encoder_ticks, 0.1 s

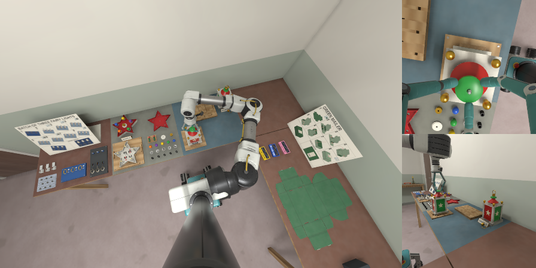R joints 81 36 -81 108 -97 96 91, 438 -66 218, 0 -1 -100, -93 36 0, 40, tips 0 -27 199, 23 14 200, -23 13 199. Torso joints 421. Base. Camera 39 -23 1141, 35 -10 -93, -28 -96 0
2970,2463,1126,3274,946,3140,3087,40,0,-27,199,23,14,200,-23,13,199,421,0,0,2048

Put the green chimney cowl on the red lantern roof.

2965,2461,1117,3272,940,3133,3087,26,0,-24,199,18,10,198,-19,10,198,423,0,0,2048
